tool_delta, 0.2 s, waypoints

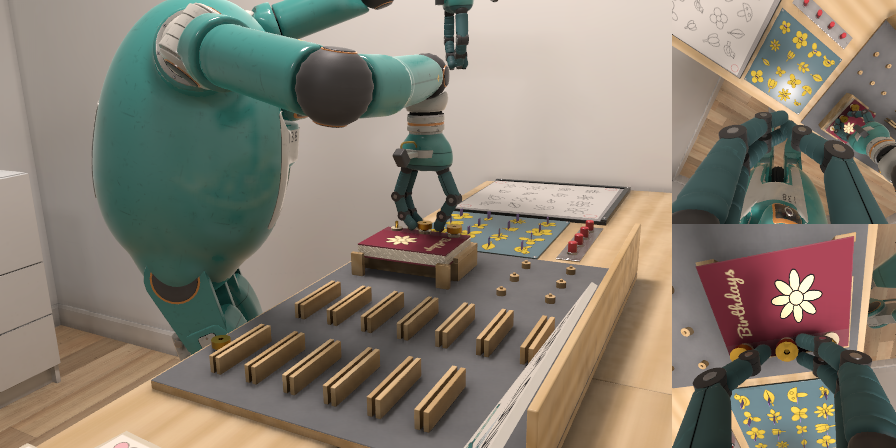R 138 289 1061, 0 100 -1, -80 0 60, 27, tips 0 -23 145, 12 21 147, -12 21 147. L 229 38 1281, 0 100 0, 1 0 -100, 0, tips 0 5 144, 12 -4 147, -12 -4 147. Base. Camera 375, -1 26 97, 100 5 0

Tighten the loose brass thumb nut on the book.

R500501500499500441501t500500500i500501500m500500500 L500500500t500499499i500503499m500503499
